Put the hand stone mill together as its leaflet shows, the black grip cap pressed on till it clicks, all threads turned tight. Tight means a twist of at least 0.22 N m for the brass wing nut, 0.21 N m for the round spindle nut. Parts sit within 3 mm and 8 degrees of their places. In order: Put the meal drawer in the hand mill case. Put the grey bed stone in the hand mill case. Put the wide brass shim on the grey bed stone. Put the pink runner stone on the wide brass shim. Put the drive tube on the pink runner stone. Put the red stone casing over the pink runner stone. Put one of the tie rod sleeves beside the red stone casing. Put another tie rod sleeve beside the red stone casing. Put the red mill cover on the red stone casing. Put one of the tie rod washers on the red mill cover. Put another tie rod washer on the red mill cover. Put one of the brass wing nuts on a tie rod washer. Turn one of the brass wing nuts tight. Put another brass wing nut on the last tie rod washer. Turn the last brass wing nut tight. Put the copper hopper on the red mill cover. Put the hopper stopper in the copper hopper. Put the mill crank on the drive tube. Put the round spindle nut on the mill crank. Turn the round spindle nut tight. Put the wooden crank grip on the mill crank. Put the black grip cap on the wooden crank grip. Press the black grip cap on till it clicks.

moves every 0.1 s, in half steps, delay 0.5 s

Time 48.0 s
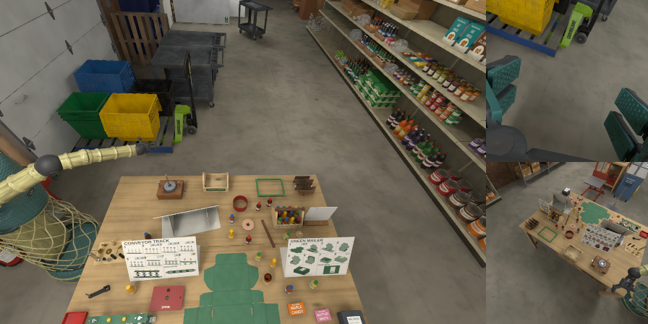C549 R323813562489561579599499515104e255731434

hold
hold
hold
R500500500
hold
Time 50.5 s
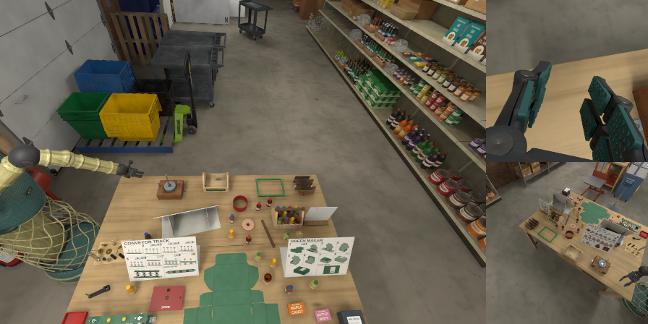C549 R310846509513585551590511458047e243706427

R490506380489540493500
R488508381490540491500
R488508381492542490500e511486437
R489506383493540488500e517492420
R490506381493540486500e523498407
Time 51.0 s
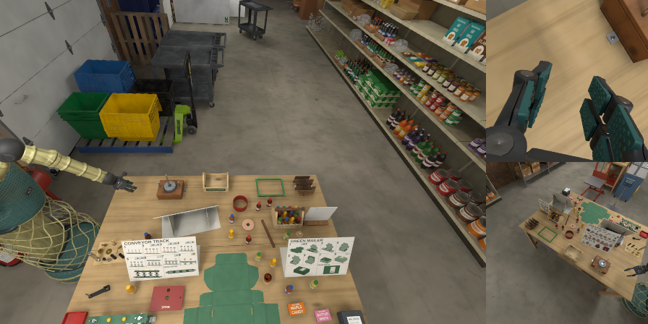C549 R307848477529590531569503428047e235695425

R488506381496540484500e524506403
R488506383498538483500
R488508383499538481500
R489508383499538481500e521522412
R491506384499536479500e517522422
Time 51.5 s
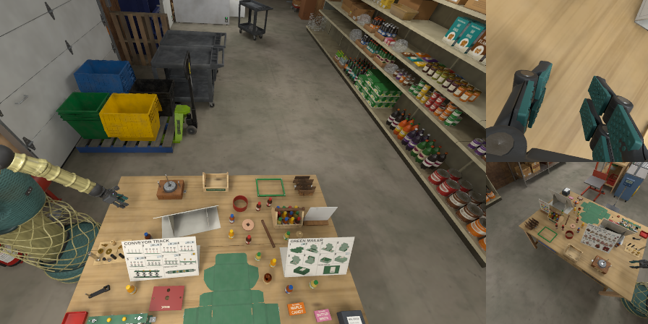C549 R304850442546588509534492406047e238691401

R489504383500536475500e518528418
R489506383503536474500e517534413
R489508383503534474500e514538415
R490510390503530474500e513542419
R493512403503526474500
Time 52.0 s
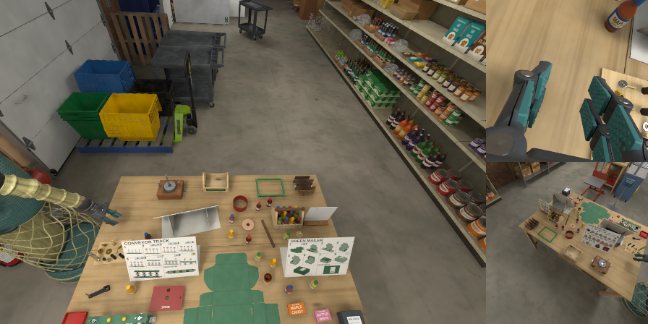C549 R301852413559581491501489401047e243694379

R495518433503518480500e514554425
R498524460501512488500e513556427
R501516482e509538457
hold
hold
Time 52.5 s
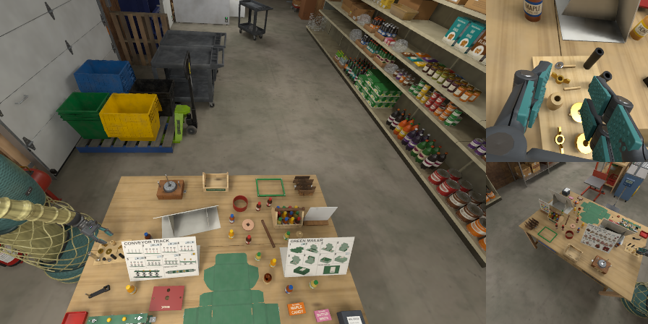C549 R297854379570565472466496406047e248706351

hold
hold
hold
hold
R501500502
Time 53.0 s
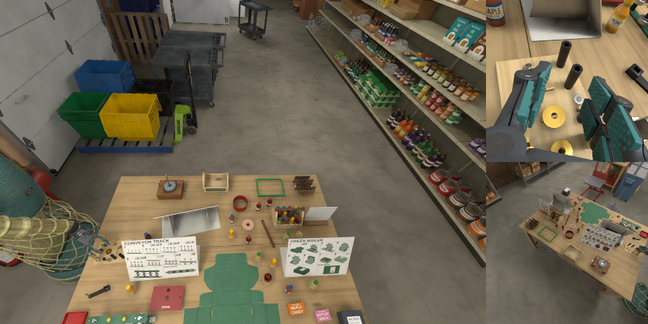C549 R297858371573560468459500409047e249713341

hold
hold
hold
hold
R499522502e511534474
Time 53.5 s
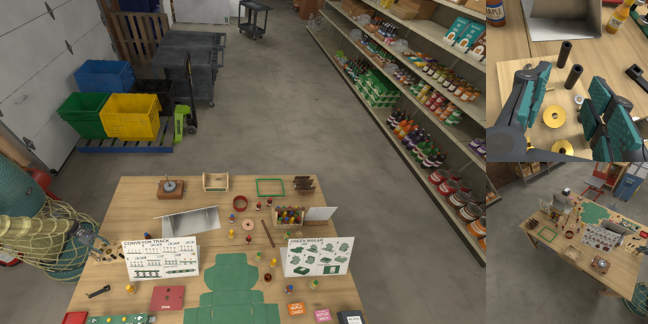C549 R297858371573560467459500409047e249714341

R499544502e520568449
R501558498e519588435
R501556498e518580449
R498542499
R499524502
